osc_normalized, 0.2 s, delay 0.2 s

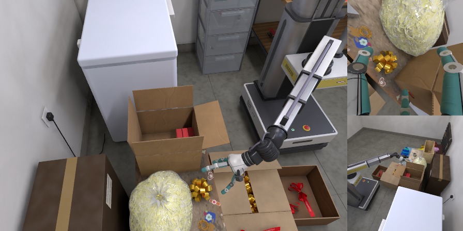R 601 -736 212, 3 -79 -62, -86 -34 39, 142, tips 0 -82 147, 71 41 147, -71 41 147. Camera 1000 -946 1184, -61 6 -79, 13 99 -3

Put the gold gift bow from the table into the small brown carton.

[0.001, -0.002, -0.131, 0.000, 0.000, 0.000, -1.00, 0.000, 0.000, 0.000, 0.000, 0.000, 0.000, 0.000, 0.000, 0.000]
